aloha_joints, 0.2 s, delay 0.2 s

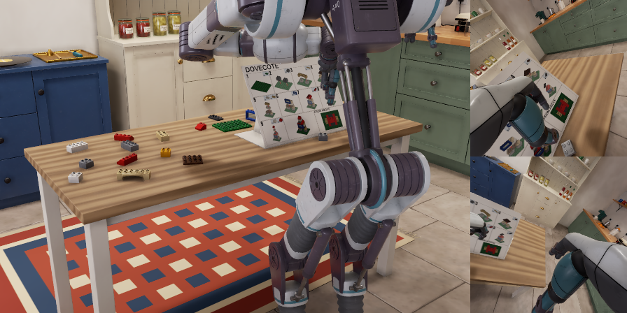R joints 39 144 -49 141 48 -4 75, 405 -489 352, 0 0 -100, 100 0 0, 119, tips 21 -14 152, 30 130 154, 6 130 155. L joints 93 14 -97 126 28 -96 93, 472 -186 151, 2 -1 -100, -96 29 -2, 32, tips 21 -21 153, 22 -94 154, 8 -54 93. Torso joints 458. Base. Camera -1159 608 594, 90 -25 -35, -26 -97 0
[1.630, 0.238, -1.686, 2.196, 0.482, -1.675, 1.618, 0.27, 0.021, -0.021, 0.153, 0.022, -0.094, 0.154, 0.008, -0.054, 0.093, 0.687, 2.520, -0.854, 2.467, 0.832, -0.074, 1.305, 1.00, 0.021, -0.014, 0.152, 0.030, 0.130, 0.154, 0.006, 0.130, 0.155, 0.458, 0.000, 0.000, 0.000]

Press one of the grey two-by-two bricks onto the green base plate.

[1.755, 0.413, -1.534, 2.320, 0.685, -1.661, 1.510, 0.27, 0.021, -0.022, 0.153, 0.022, -0.094, 0.155, 0.008, -0.054, 0.093, 0.687, 2.523, -0.853, 2.467, 0.833, -0.073, 1.305, 1.00, 0.021, -0.014, 0.152, 0.030, 0.130, 0.154, 0.006, 0.130, 0.155, 0.458, 0.000, 0.000, 0.000]
